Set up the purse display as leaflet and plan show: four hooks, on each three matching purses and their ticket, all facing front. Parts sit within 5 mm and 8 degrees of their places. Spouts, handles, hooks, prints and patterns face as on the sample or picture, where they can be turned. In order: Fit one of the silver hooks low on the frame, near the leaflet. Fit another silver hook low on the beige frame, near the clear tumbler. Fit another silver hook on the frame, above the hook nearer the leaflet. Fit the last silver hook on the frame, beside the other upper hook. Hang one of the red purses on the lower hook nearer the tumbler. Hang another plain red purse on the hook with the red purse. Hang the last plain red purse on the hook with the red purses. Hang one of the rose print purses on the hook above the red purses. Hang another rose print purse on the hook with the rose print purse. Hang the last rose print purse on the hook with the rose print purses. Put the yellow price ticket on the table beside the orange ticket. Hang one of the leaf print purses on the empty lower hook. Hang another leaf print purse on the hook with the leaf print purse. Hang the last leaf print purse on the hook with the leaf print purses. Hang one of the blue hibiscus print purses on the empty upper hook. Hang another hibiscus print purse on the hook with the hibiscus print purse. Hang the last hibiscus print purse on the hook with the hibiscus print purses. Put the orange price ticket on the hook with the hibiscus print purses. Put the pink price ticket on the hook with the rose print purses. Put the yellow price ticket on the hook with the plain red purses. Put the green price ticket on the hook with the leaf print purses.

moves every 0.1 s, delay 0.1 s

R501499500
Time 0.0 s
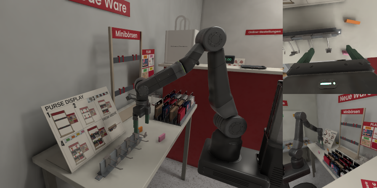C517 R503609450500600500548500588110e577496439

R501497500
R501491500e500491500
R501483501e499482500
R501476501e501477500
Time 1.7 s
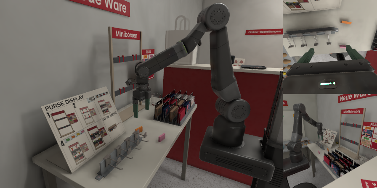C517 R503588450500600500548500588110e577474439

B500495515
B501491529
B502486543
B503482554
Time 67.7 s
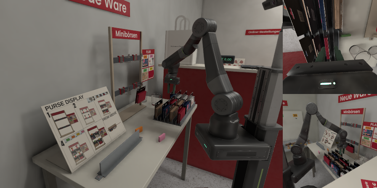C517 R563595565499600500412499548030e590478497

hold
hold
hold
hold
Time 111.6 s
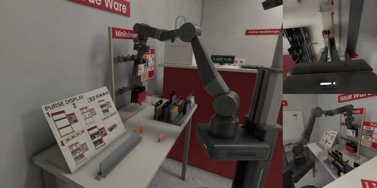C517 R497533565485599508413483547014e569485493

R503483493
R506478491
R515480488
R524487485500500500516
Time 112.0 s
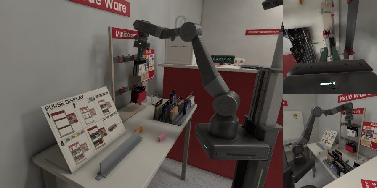C517 R499526562485599508413483547014e572483490

R535496485500500499500
R542506488
R545517497499500498500
R544525507
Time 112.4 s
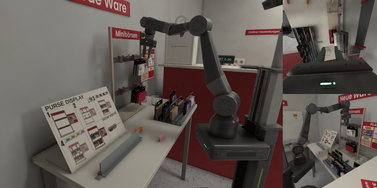C517 R514526557486599508413484547030e585475483

R543530512499500498500
R543530512499500498500
R543530512499500498500
R543530513499500498500
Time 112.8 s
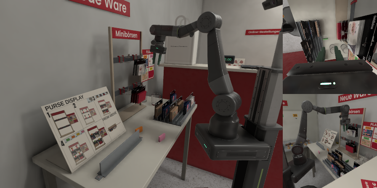C517 R533539562488599506413487547030e593473483

R543530513499500497500
R543530513
R542530513500500498500
R542530513500500498500
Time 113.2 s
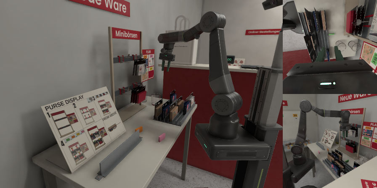C517 R552553569491600504413490548030e597473485

R542530513499500498500
R543530513499500498500
R543530513499500497500
R542530513
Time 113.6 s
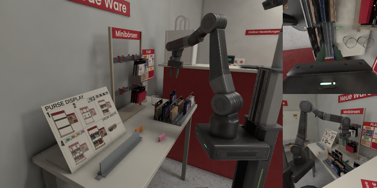C517 R570567575494600503412493548030e599474492

R542530513500500498500
R542531513500500498500
R542530513499500498500
R542530513499500498500
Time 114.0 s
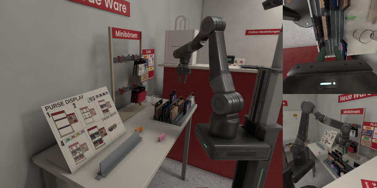C517 R589581581497600501412496547030e602477501

R540529513500500498500
R537527511500500498500
R528520508500500498500
R518512505
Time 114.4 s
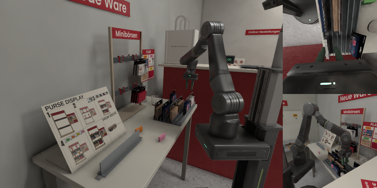C517 R606593587499600500412499548030e606482511

R508505501500500499500
hold
hold
hold
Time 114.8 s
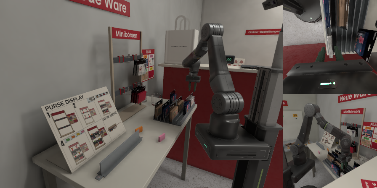C517 R609595588500600500412500547030e607483512

hold
R499499500
R498500500
hold
hold
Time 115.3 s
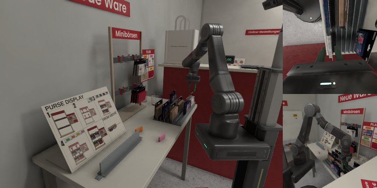C517 R609595588500600500412500547030e606483512

R499499499
hold
R499500499500500500488
R499503500
R499507502
R498514503
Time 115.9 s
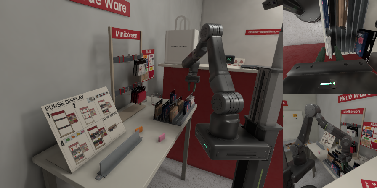C517 R608597588500600500412500547018e606484514

R498521504
R498523502
R499521500
R500515499
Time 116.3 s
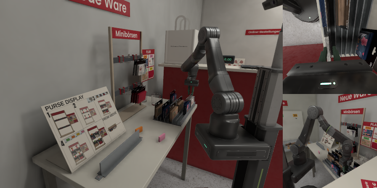C517 R608607590500600500412500547018e605487519

R500509499
R500504499
hold
hold
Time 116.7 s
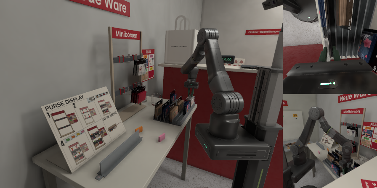C517 R608609590500600500412500547018e604489521

R500499499500501500482
hold
hold
hold
hold
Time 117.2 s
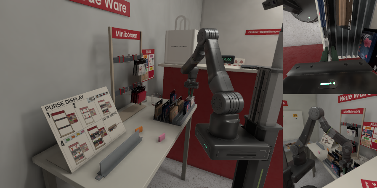C517 R608609590500600500412500548001e604489521

hold
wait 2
R499496499
R499490499
R500482499
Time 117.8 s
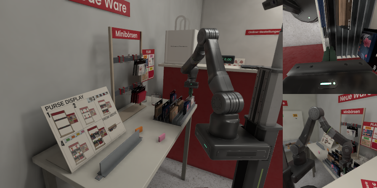C517 R608607590500600500412500548001e605488520

R500474499
R500465499501500500500
R499458499501500501500
R499451499501499502500
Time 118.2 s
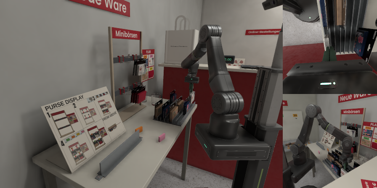C517 R608593590499600501412499548001e606483512

R498449499501500502500
R493453494501500502500
R485461488501500503500
R474473479502500503500
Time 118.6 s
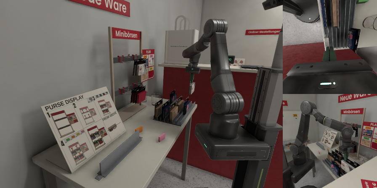C517 R604573588496600502412495548001e608477501

R464483472502500502500
R458489468501500502500
R457492467501500503500
R458492466501500503500
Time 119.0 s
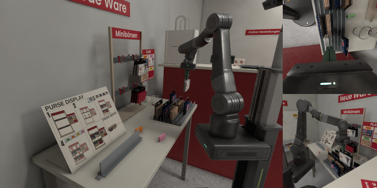C517 R587567575492600505413491548001e606472488

R458491466501500503500
R457491466501500503500
R457491466501500503500
R457491466501500503500
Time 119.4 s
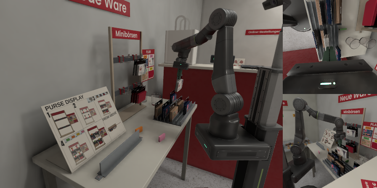C517 R568564560488599507413487548001e605470476

R458491467501500503500
R458491467501500503500
R457491466501500503500
R457492466501500503500
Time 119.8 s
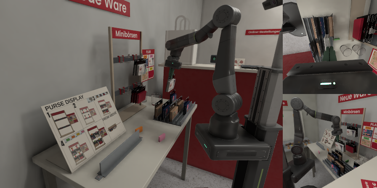C517 R550560546485598509414482547001e606468469

R458492467502500503500
R458491467
R458491466501500503500
R457491467501499503500
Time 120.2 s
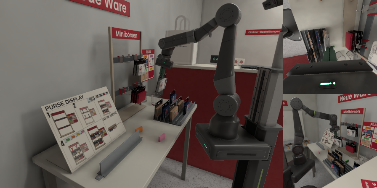C517 R531557531481598511414478547001e605468465

R458491467501499503500
R457491467501500503500
R458491467501500503500
R458491467501500503500
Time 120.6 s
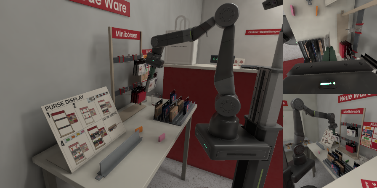C517 R512553517478597513415474546001e601469464

R458491467501500503500
R458491467501500503500
R458492467501500503500
R458491467501500503500
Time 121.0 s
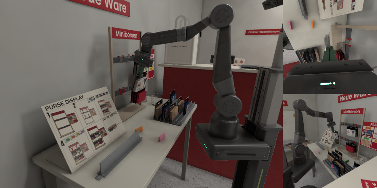C517 R493549503474595515416470546001e592470462

R458491467501500503500
R459491467501500503500
R459491467502499503500
R460491468502499503500
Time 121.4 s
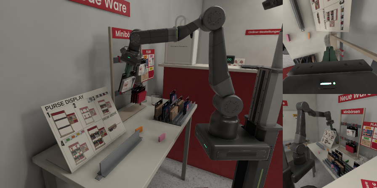C517 R474545488471594517417466545001e580474459

R463492470501500503500
R473494478
R484495487500500502500
R494496494
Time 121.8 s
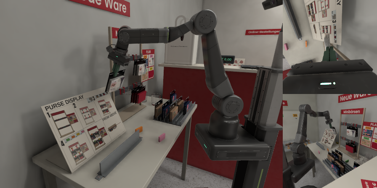C517 R462543478468593518418463545001e571477456

hold
R501500500
hold
hold
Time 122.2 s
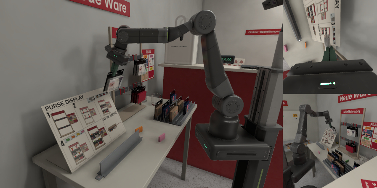C517 R461543478467593518419463545001e571477456

hold
R502499501
R503499501
R503499501
hold
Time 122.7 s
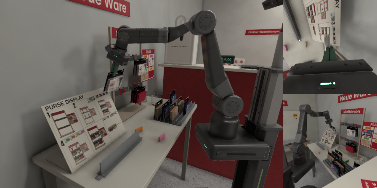C517 R462543478467593518419463545001e572477456

hold
R497497501
R492494502501499501500
R486492504502498503500
R481489506502497504500
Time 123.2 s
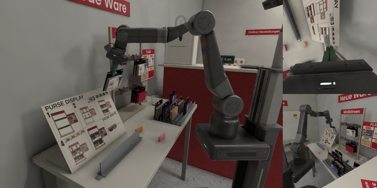C517 R459542479466592518418462543001e569478456

R476488507501497504500
R473490508501497504500
R473493509501496503500
R476497509501496502500
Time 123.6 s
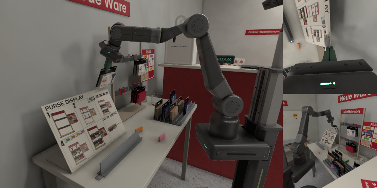C517 R448537482460590518419456539001e561483457

R478502509501496501500
R479507509500495499500
R480514509499494497500
R481520509499494495500
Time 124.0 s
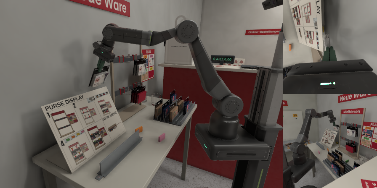C517 R437539486460590516416457533001e550490460

R484524509499493493500
R487526509498492493500
R491525509498492493500
R496524510498492493500
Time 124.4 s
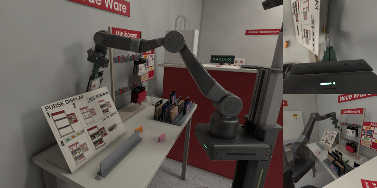C517 R430551491468594509409467524001e538502463

R499523510498493492500
R501523511498493492500
R503525512498492492500
R506525513498492492500
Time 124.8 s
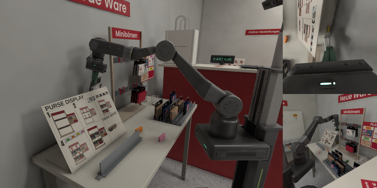C517 R429561495479598503403479514001e530512468

R506522511498493493500
R506518510498494494500
R505513507498495496500
R504509504499497497500
